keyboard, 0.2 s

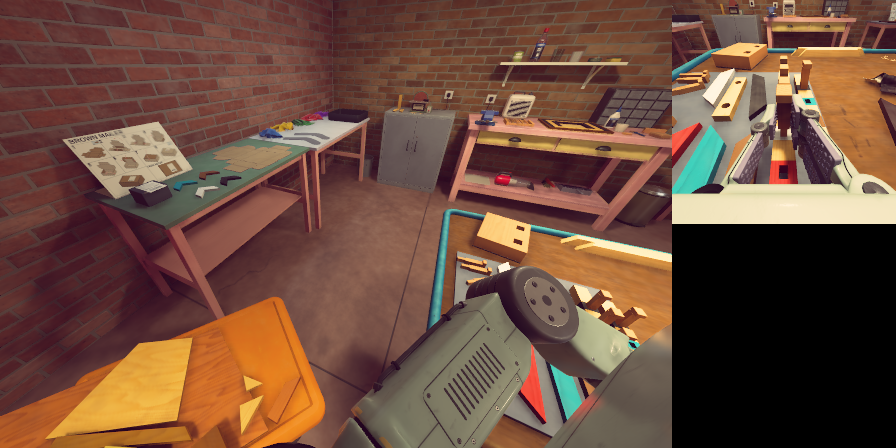R 617 494 199, 43 27 86, 90 0 -44, 16. Base. Head -29 36. Camera 578, 0 58 81, 100 0 0

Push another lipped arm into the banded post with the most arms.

> f16 x16
